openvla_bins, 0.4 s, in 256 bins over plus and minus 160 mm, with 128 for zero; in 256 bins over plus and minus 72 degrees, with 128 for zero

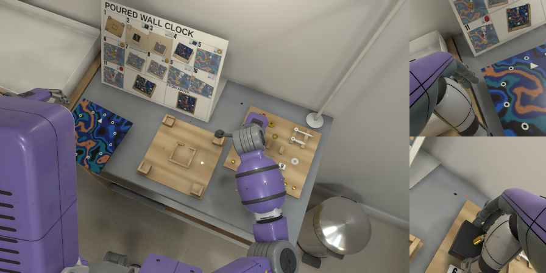R 140 -8 1044, 0 38 93, 41 -84 35, 51, tips 15 14 124, 24 80 125, 6 80 125, -10 42 57. L -482 -73 1065, 22 49 84, -43 83 -37, 89, tips 15 5 125, 21 -99 125, 4 -99 125, -12 -100 122. Base. Camera 1033, 0 -38 -92

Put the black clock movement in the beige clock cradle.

58 142 121 127 128 127 96 128 128 128 128 128 128 128 128 128 128 128 128 128 128 128 128 128 128 237 128 128 128 128 128 128 128 128 128 128 128 128 128 128 128
